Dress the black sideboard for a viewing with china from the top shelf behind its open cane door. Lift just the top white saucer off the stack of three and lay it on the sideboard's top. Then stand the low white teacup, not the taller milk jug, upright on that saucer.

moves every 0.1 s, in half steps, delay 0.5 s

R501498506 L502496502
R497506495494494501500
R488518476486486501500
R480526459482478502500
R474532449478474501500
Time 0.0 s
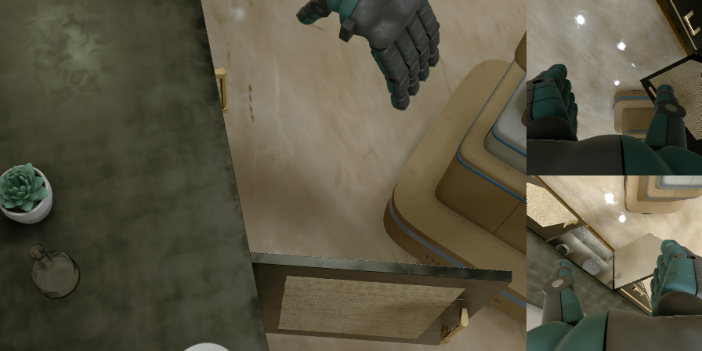C569 R542782411500600501583501445156t500404681i543593684m514593684r486593684l457593684e525743486 L619850258500600500417500556156t500597680i543407683m514407683r486407683l457407683e672812316

R469536444473474500500
R470534447474474502500
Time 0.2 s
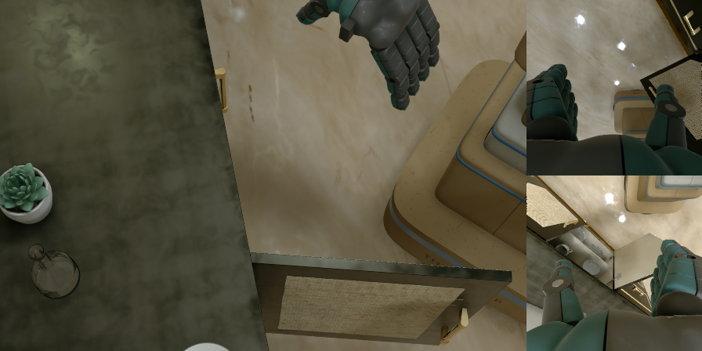C569 R542782410500600500584500445156t500404681i543593684m514593684r486593684l457593684e525744486 L619850258500600500417500556156t500597680i543407683m514407683r486407683l457407683e672812316

R470532449472472502500
R468536450472472502500
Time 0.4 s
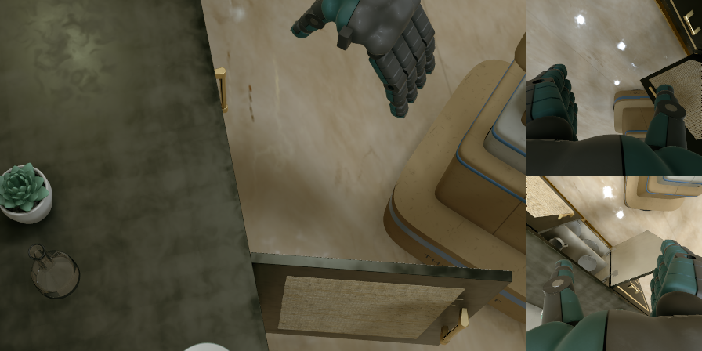C569 R540785407499600495587498451156t500404681i543593684m514593684r486593684l457593684e527740489 L619850258500600500417500556156t500597680i543407683m514407683r486407683l457407683e672812316

R467536456472474504500 L502498502
R472536459470476505500
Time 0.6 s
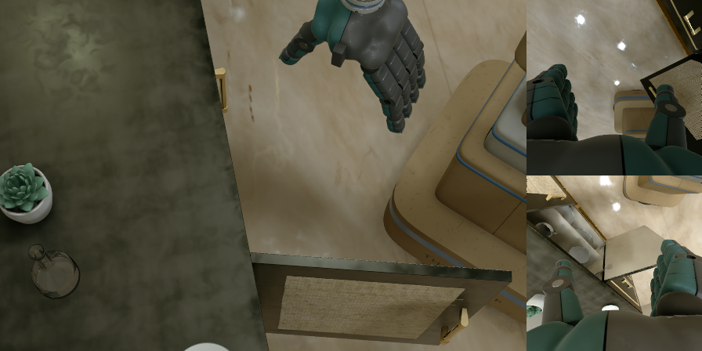C569 R537789400501599487592493460156t500404681i543593684m514593684r486593684l457593684e525744488 L619851258500600500417500556156t500597680i543407683m514407683r486407683l457407683e672812316

R477534462470476505500
R484532467470476505500
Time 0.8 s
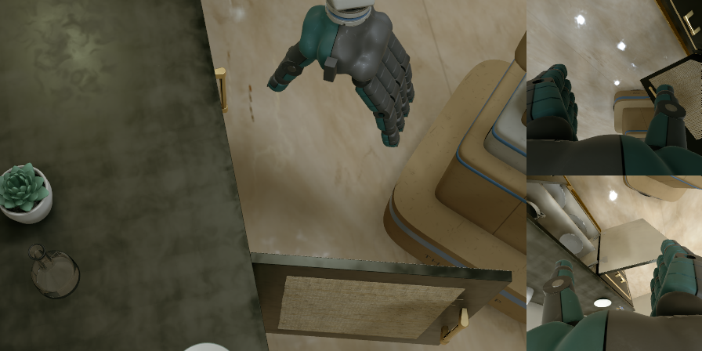C569 R534793393503597477595490471156t500404681i543593684m514593684r486593684l457593684e527742490 L619850258500600500417500556156t500597680i543407683m514407683r486407683l457407683e672812316

R487534470468478505500
R494532475468478505500
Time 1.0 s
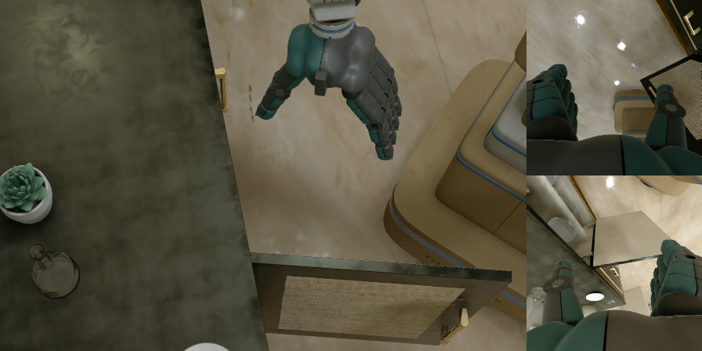C569 R530798387506595468598488482156t500404681i543593684m514593684r486593684l457593684e527743491 L619850258500600500417500555156t500597680i543407683m514407683r486407683l457407683e672812316

R499528478467480508500
R502526481465484508500
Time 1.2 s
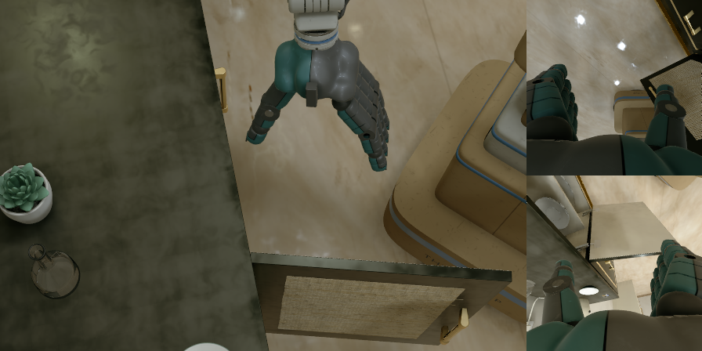C569 R526802382507591459599489493156t500404681i543593684m514593684r486593684l457593684e528742492 L619850258500600500417500556156t500597680i543407683m514407683r486407683l457407683e672812316

R505524487465486508500
R504522491463490510500
